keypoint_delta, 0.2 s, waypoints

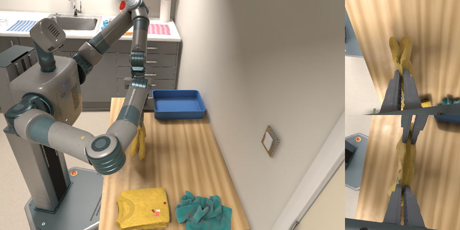R -95 784 938, -3 97 25, 99 0 13, 6. L -111 784 1054, 3 97 -25, 99 0 13, 6. Base. Camera 1798, 5 61 79, 100 -8 0

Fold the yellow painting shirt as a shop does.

R500501500506500502497500501 L501501501495500501504500502
